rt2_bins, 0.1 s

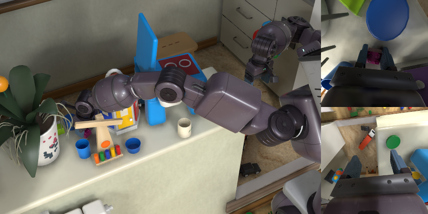R 463 116 1006, 0 0 -100, -9 100 0, 75. L 654 793 895, 18 19 -97, 50 -86 -7, 33. Camera -467 952 2064, 65 -29 -70, -44 -90 -4

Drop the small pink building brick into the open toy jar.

0 128 128 128 128 128 128 52 126 127 130 128 125 128 191
